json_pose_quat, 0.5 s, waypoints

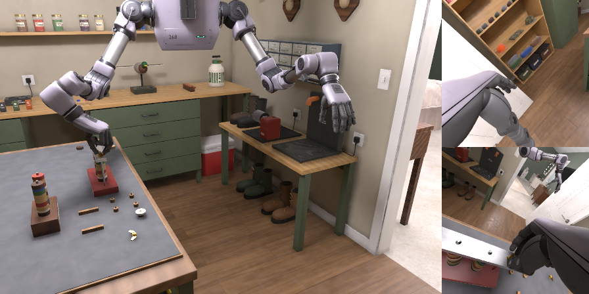R 467 -362 174, 0 0 -100, 0 100 0, 12, tips 14 32 125, 22 61 125, 5 59 126, -11 40 66, -27 37 60. L 592 425 254, 0 0 -100, -100 0 0, 96, tips 15 12 123, 26 -105 124, 5 -106 125, -16 -106 122, -40 -102 103. Base. Camera 1568 -179 584, -91 20 -36, 21 98 0
{"right": {"position": [0.467, -0.362, 0.174], "rotation": [0.001, 0.000, -1.000, -0.002], "gripper": 0.012, "thumb": [0.014, 0.032, 0.125], "index": [0.022, 0.061, 0.125], "middle": [0.005, 0.059, 0.126], "ring": [-0.011, 0.040, 0.066], "little": [-0.027, 0.037, 0.060]}, "left": {"position": [0.592, 0.425, 0.254], "rotation": [0.000, -0.707, 0.707, -0.001], "gripper": 0.096, "thumb": [0.015, 0.012, 0.123], "index": [0.026, -0.105, 0.124], "middle": [0.005, -0.106, 0.125], "ring": [-0.016, -0.106, 0.122], "little": [-0.040, -0.102, 0.103]}, "base": [0.000, 0.000, 0.000]}

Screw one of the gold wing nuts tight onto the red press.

{"right": {"position": [0.470, -0.359, 0.172], "rotation": [0.003, -0.392, -0.920, 0.000], "gripper": 0.009, "thumb": [0.016, 0.032, 0.124], "index": [0.021, 0.052, 0.125], "middle": [0.005, 0.060, 0.126], "little": [-0.027, 0.037, 0.059]}}
